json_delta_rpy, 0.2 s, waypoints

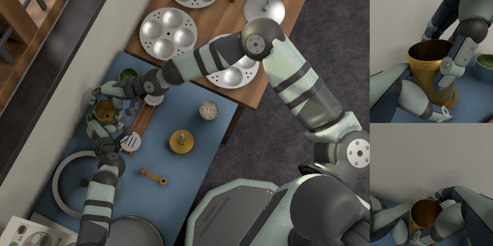R 609 -4 89, -1 60 -80, 100 1 -1, 66, tips 12 -2 105, 20 76 106, 5 77 105, -9 34 54. L 607 -2 15, 13 -66 -74, -98 -20 0, 64, tips 13 0 105, 20 -76 106, 6 -77 105, -9 -36 46. Base. Camera 252 125 1272, 13 -19 -97, -80 -61 1

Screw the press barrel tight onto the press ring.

{"right": {"position": {"x": 1.4, "y": -0.8, "z": 1.3}, "rotation": {"roll": 0.7, "pitch": -0.2, "yaw": 24.5}, "grip": 0.73, "thumb": {"thumb_x": 0.0, "thumb_y": 4.0, "thumb_z": 0.0}, "index": {"index_x": 0.0, "index_y": -4.8, "index_z": -0.2}, "middle": {"middle_x": 0.0, "middle_y": 0.0, "middle_z": -1.0}, "ring": {"ring_x": 0.0, "ring_y": 0.1, "ring_z": 1.8}}, "left": {"position": {"x": 0.5, "y": 0.2, "z": -1.2}, "rotation": {"roll": -0.1, "pitch": 0.4, "yaw": 0.1}, "grip": 0.61, "thumb": {"thumb_x": 2.3, "thumb_y": -40.0, "thumb_z": -6.0}, "index": {"index_x": -2.9, "index_y": 18.7, "index_z": -0.9}, "middle": {"middle_x": -0.2, "middle_y": 20.0, "middle_z": -2.5}, "ring": {"ring_x": 0.0, "ring_y": 0.4, "ring_z": 0.4}}, "base": {"forward": 0.0, "left": -0.2, "turn_left": 0.0}}
